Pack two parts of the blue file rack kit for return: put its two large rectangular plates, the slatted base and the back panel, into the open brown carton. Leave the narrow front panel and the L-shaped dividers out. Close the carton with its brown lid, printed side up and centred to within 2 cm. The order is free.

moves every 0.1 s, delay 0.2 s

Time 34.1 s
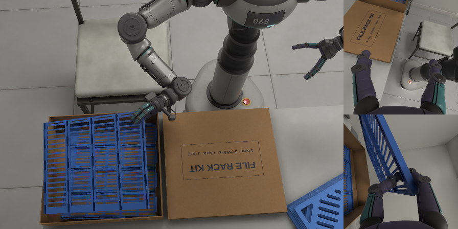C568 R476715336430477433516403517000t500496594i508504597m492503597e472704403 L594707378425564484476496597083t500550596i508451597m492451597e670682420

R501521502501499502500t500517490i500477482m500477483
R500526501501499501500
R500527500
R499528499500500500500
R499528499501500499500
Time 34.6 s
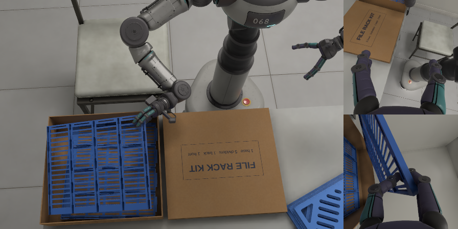C568 R476725336431478431516403515000t500496594i508503597m492503597e473707401 L594707378425564484476496597083t500550596i508451597m492451597e670682420

R500524499503500497500
R500519500506500494500
R501514501509499491500
R502510502511499489500
R502509501512499488500
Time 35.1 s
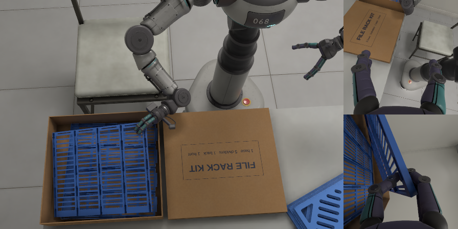C568 R476738335430490430507400506000t500496594i508503596m492503597e475710399 L594707378425564484476496597083t500550596i508451597m492451597e670682420

R502508501512499488500
R502509501512499488500t500519489m500479485e495496506
R501509501513499488500e495498507
R501509502513499488500t500521487m500480486e495496506
R501508501511499489500
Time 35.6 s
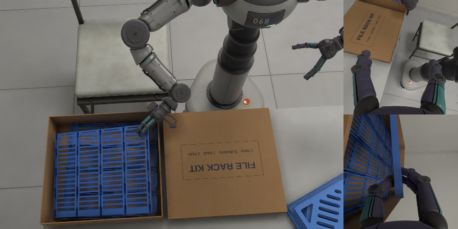C568 R477744336432523430484403483000t500494596i508502596m492501596e473708402 L594707378425564484476496597083t500550596i508451597m492451597e670682420

R501505501507499494500
Rt500522485i500480484m500482487
hold
R500499500
hold
hold
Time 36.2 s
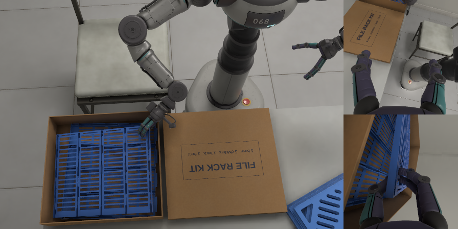C568 R477746336436537433475407472000t500493596i508501595m492501595e472707403 L594707378425564484476496597083t500550596i508451597m492451597e670682420

R500504500505498495500t500513494i500489494m500491495
R501508501510496491500t500500501i500499500m500499500
R501509502511495490500t500499500i500501500m500501500
R500509502512495490500
R500509501512495490500t500501499i500499499m500500499
R501510501512494491500i500499499
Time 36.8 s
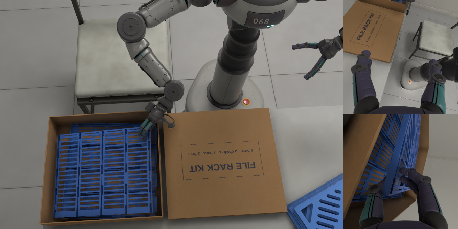C568 R478750337445553435467415459003t500489597i508505596m492503596e470704405 L594707378425564484476496597083t500550596i508451597m492451597e670682420

R501510501512493491500t500500498i500503499m500502499
R500509501512492491500t500497497i500507499m500507499
R500510501512491492500t500496497i500510499m500508499
R500510501512490493500t500496498i500509500m500507500
R500509501511489494500i500507501m500506500
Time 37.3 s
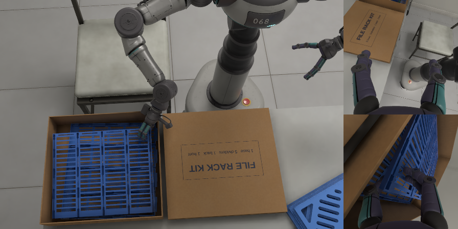C568 R478755338463574443461432437017t500483596i508511596m492513596e469703407 L594707378425564484476496597083t500550596i508451597m492451597e670682420

R500508501510490495500i500502501m500502500
R500505500506494496500t500508499i500493499m500493499
Rt500518495i500485496m500485496
Rt500521493i500483495m500482495
Rt500518493
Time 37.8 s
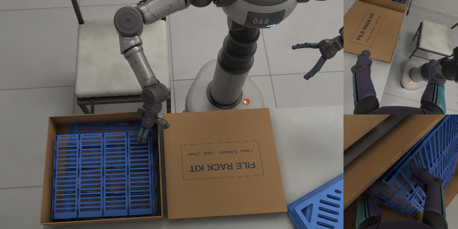C568 R479760338479585451467447422025t500481595i508517596m492518596e469702407 L594707378425564484476496597083t500550596i508451597m492451597e670682420

R500501501501500500500t500512496i500489497m500488497
R500501502504500499500t500504499i500497499m500497499
R501501502508500497500t500499500i500502500m500502500
R501501502509501496500i500503500m500503500
R501501503508501496500t500499499
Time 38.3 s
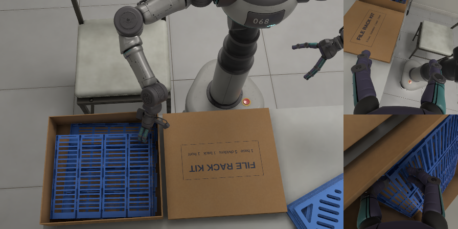C568 R479760338479586454467449421021t500482596i508515596m492516596e469702406 L594707378425564484476496597083t500550596i508451597m492451597e670682420

R501501503508500497500t500499499i500502500m500502500
R502501503507500497500t500496500i500505501m500504501
R501502503507500497500t500493501i500508501m500508501
R501499503507499497500t500490501i500511501m500511501
R501484502502498499500t500488500i500512500m500512500
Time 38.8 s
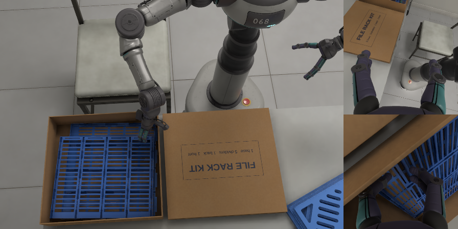C568 R480761340485593467463464414029t500479595i508520596m492520596e471702404 L594707378425564484476496597083t500550596i508451597m492451597e670682420

R501469501497497501500t500487500i500513500m500512500
R500462501495496502500t500487500i500513500m500512500
R500463501495495502500t500487500i500512500m500512500
R501470506493494502500t500490501i500512500m500512500
R502479512490492502500t500490500i500510499m500510499
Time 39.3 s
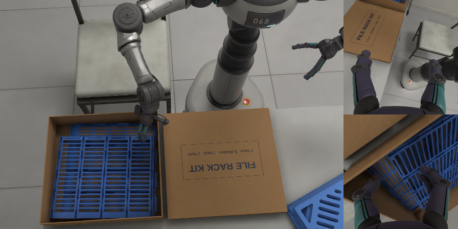C568 R480748341487593465468463413064t500462596i508537597m492537597e468697408 L594707378425564484476496597083t500550596i508451597m492451597e670682420

R502488519488491502500
R503495523487491502500i500503500m500503500
R504498525486490502500
R505499526486489502500
R505499526486490503500e497497539
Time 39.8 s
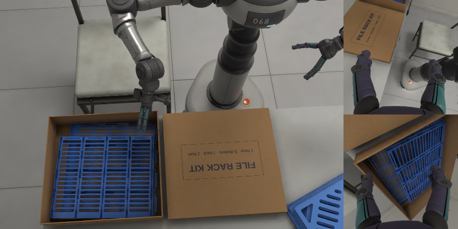C568 R481740349490583445483444419083t500450596i508549597m492549597e463696426 L594707378425564484476496597083t500550596i508451597m492451597e670682420

R507500525486490502500e499495536
R516506521488488501500e501496526
R525514518490487500500
R533520515491486499500
R538523514492486499500
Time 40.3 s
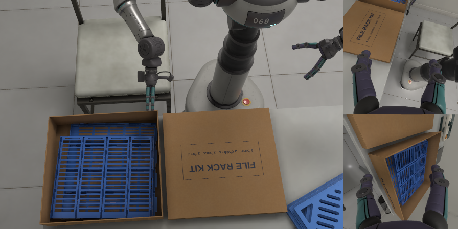C568 R487741362501566425501425434083t500450596i508549597m492549597e463695441 L594708378425564484476496597083t500550596i508451597m492451597e670682420

R540523513492486499500
R541523512492485499500
R540523509494487499500
R539521504496489499500
R539519499497491500500
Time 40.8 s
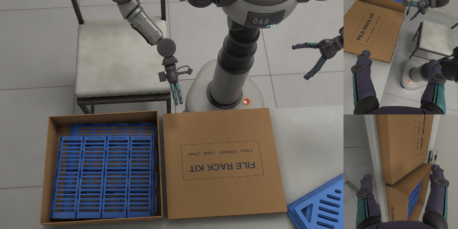C568 R509754369524554419515416448083t500450596i508549597m492549597e463701431 L594707378425564484476496597083t500550596i508451597m492451597e670682420

R539518496498492500500
R540518495499493499500
R538517496500494499500
R523510498500496499500
R508503499
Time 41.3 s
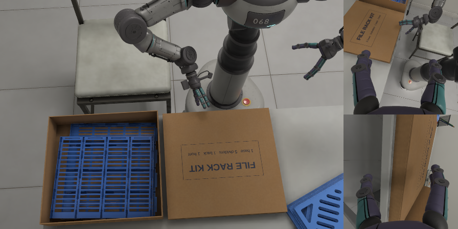C568 R531764368537551422522414454083t500450596i508549597m492549597e475706398 L594707378425564484476496597083t500550596i508451597m492451597e670682420

hold
hold
R499504496
R500509492
R501511490
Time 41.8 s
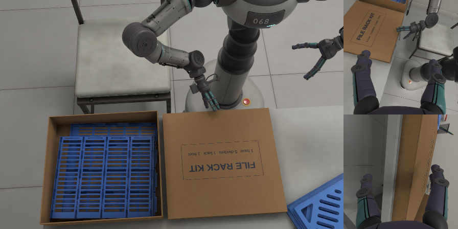C568 R535766367539550423523414455083t500450596i508549597m492549597e477707396 L594707378425564484476496597083t500550596i508451597m492451597e670682420

R501510490
R500509493
R500508496
R500505498
R500503499
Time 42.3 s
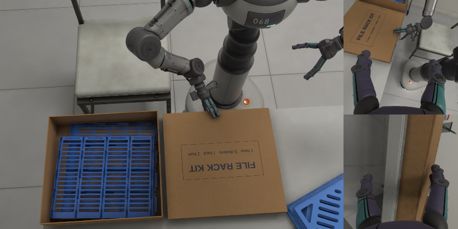C568 R535772363539550423523414455083t500450596i508550597m492549597e480710393 L594707378425564484476496597083t500550596i508451597m492451597e670682420

R500502499500500501500
R500501500i500496501m500496501
R500500505500500500500
R499500511i500495502m500495502
R499501515i500494502m500495502
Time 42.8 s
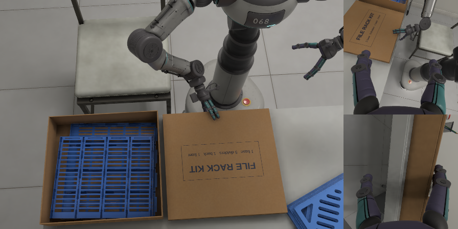C568 R535772362539550423523413455083t500450596i508552595m492552595e480710393 L594707378425564484476496597083t500550596i508451597m492451597e670682420

R499501517m500494503
R498500519i500493503
R498500519m500493503e495505508
R499500513i500493503m500492503e497504506
R500500505i500492503e497501503
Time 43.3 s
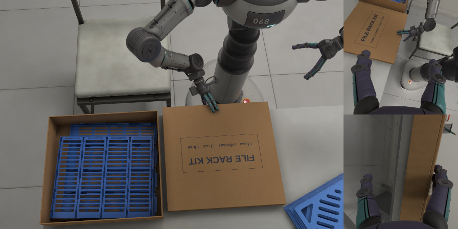C568 R534772371539550423523413456083t500450596i508552596m492552596e479712396 L594707378425564484476496597083t500550596i508451597m492451597e670682420

R500495501m500492503e497497502
R500491501i500492503
R500493501m500494502
R500497501i500501500m500501500
R500499500i500504499m500504499
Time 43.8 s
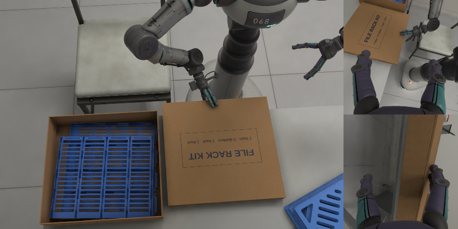C568 R534770373539550423523413455083t500450596i508545598m492545598e477711397 L594707378425564484476496597083t500550596i508451597m492451597e670682420

Ri500505498m500505498
R500499500499500500500t500502500i500502499m500501499
R501498498494502498500t500505500i500497499m500497499
R502497497488505495500
R503496497485506494500t500504499i500496499m500496499
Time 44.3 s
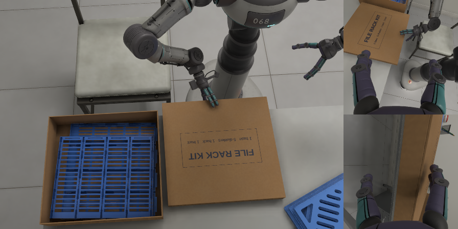C568 R534769373539549422522413457083t500451596i508548597m492547597e478712397 L594707378425564484476496597083t500550596i508451597m492451597e670682420

R503495497485506494500t500504500i500496500m500496500
R503495496485506494500t500504500i500496500m500496500
R503496496485506494500i500495500m500495500
R503496496485506494500t500503500i500495500
R503495497486506494500i500495500m500496500
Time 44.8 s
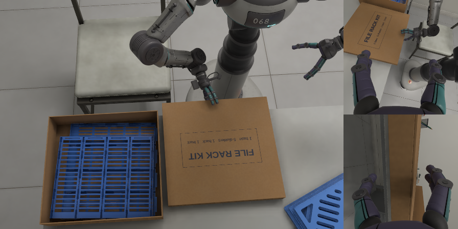C568 R536767371533521408509402481071t500458596i508541597m492541597e483722397 L594707378425564484476496597083t500550596i508451597m492451597e670682420

R502497499491504496500t500503500i500495500m500495500
R500499500497501499500t500503500i500495500m500495500
Rt500503500i500495500m500495500
R500500500t500503500i500495500m500495500
Rt500503500i500495500m500495500
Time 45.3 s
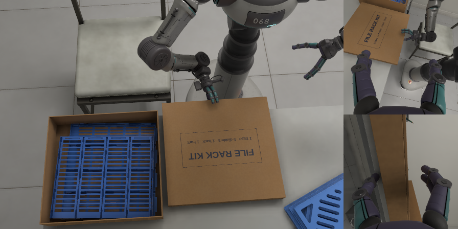C568 R537765369527503404501400497060t500462596i508534597m492534597e486726397 L594707378425564484476496597083t500550596i508451597m492451597e670682420

Rt500504500i500495500m500495500
Rt500504500i500495500m500495500
Rt500504500i500495500m500495500
Rt500504500i500495500m500495500
Rt500504500i500495500m500495500
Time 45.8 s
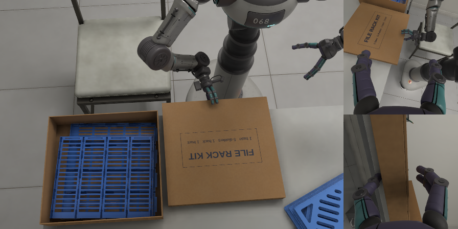C568 R537765369528503404501400497049t500467596i508527597m492527597e486726397 L594707378425564484476496597083t500550596i508451597m492451597e670682420

Rt500504500i500495500m500495500
Rt500504500i500495500m500495500
Rt500505500i500495500m500495500
Rt500505500i500495500m500495500
Rt500505500i500495500m500495500
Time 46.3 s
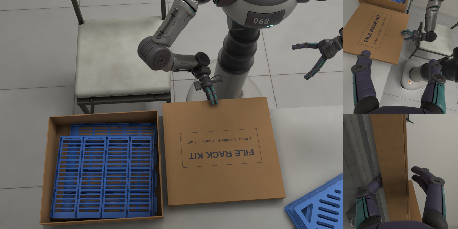C568 R537765369528504404501400497036t500473596i508520597m492521597e486726397 L594707378425564484476496597083t500550596i508451597m492451597e670682420

Rt500500499i500495500m500495500
Rt500499500i500495500m500495500
Ri500499500m500495500
Rt500505500i500496499m500496499
Rt500518495i500488495m500489495
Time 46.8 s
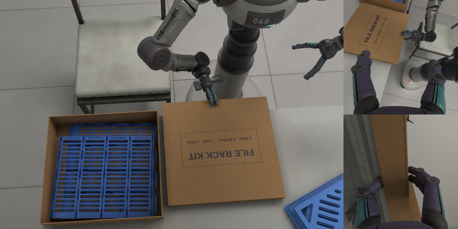C568 R537765369528503404501400497029t500475596i508515597m492514597e486726397 L594707378425564484476496597083t500550596i508451597m492451597e670682420

R500498500t500527489i500480491m500481491
R499491498497500499500t500527487i500478489m500479489
R498484496495500499500t500524489i500476489m500477489
R498481495495500499500t500519492i500475488m500476488
R499480495495500498500t500514495i500476488
R499479493495500498500e492491501
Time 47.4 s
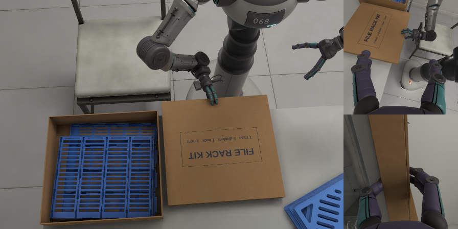C568 R536760368528497404500400503012t500488592i508512596m492512595e485724396 L594707378425564484476496597083t500550596i508451597m492451597e670682420

R499477491495500498500
R499474488495500498500i500484491m500485492
R500472486494500498500t500511496i500484492m500485493
R500470484493500498500
R500468483493500498500t500514494i500485493m500487494
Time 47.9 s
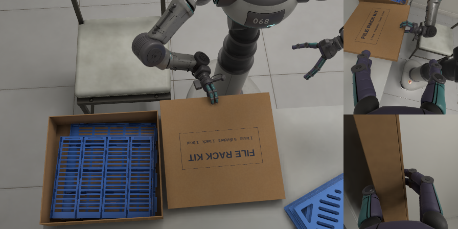C568 R536747363527484405496401515000t500492591i508502592m492502592e482718395 L594707378425564484476496597083t500550596i508451597m492451597e670682420

R499465483494501498500t500516492i500485491m500486492
R499463483494501498500i500483490m500485491
R497461483494501499500i500481488m500483490
R496459483495502499500m500482488
R496457483496502499500e491481506
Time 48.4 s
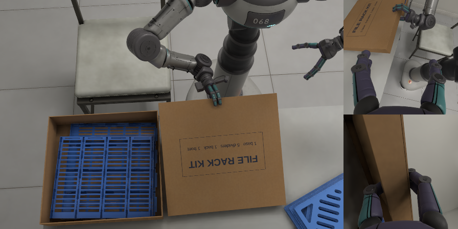C568 R535728354526472408492404527000t500493592i508502595m492502595e478707395 L594707378425564484476496597083t500550596i508451597m492451597e670682420

R496459485496502499500
R497475491
R499492497
hold
hold
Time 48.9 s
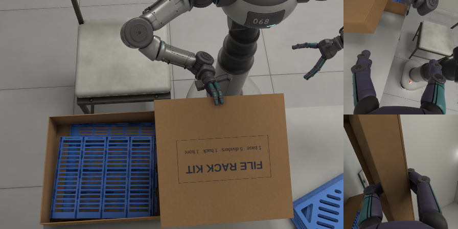C568 R533710347523466409492406533000t500492593i508502596m492502595e475700397 L594707378425564484476496597083t500550596i508451597m492451597e670682420

R479499499499500499500
R459498498499500498500
R451498499499500498500
R451498498500500498500t500516492i500481486m500482487
R451498498500500498500
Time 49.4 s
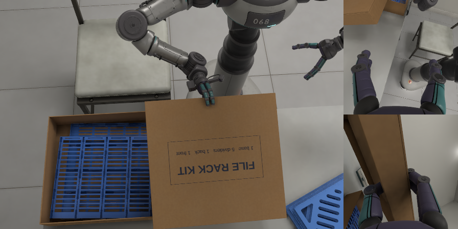C568 R522710346522465409490406533000t500492593i508502596m492502595e467699410 L594707378425564484476496597083t500550596i508451597m492451597e670682420

R451498498499500498500
R452498498499500498500
R452498498500500498500
R452498498500500498500
R453499498500500498500
